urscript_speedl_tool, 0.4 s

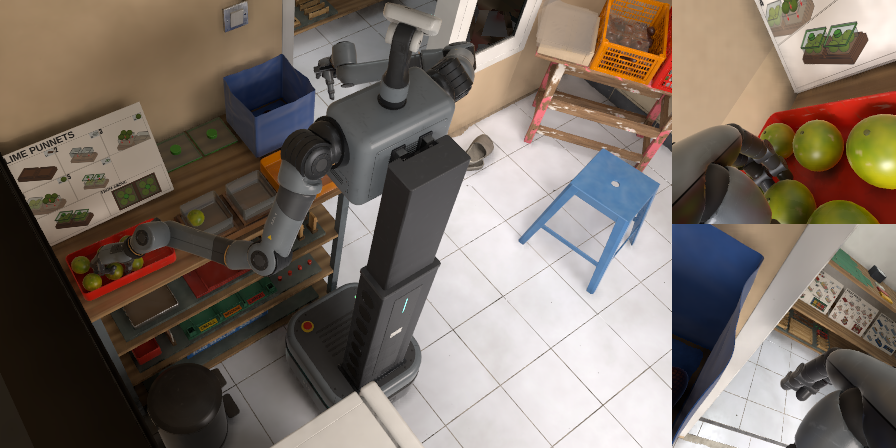R 82 1588 1673, 3 100 -8, -32 9 94, 96, tips 17 -13 122, 29 104 124, 6 107 125, -13 40 67. L -516 1694 982, -15 98 -15, 99 14 -5, 49, tips 17 -14 124, 27 -80 125, 6 -79 125, -13 -40 67. Base. Camera 1726, 6 82 57, 100 -7 0

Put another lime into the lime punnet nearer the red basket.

speedl(in_tool([0.000, 0.000, 0.000, 0.00, 0.00, 0.00]), a=5) # right
rq_move(0) # right
set_thumb([0.000, 0.000, 0.000]) # right
set_index([0.000, 0.000, 0.000]) # right
set_middle([0.000, 0.000, 0.000]) # right
set_ring([0.000, 0.000, 0.000]) # right
speedl(in_tool([0.000, 0.000, 0.000, 0.00, 0.00, 0.00]), a=5) # left
rq_move(182) # left
set_thumb([0.002, -0.023, -0.004]) # left
set_index([0.000, 0.005, -0.002]) # left
set_middle([0.000, 0.005, -0.004]) # left
set_ring([0.000, 0.000, -0.007]) # left
set_base([0.000, 0.000, 0.000])
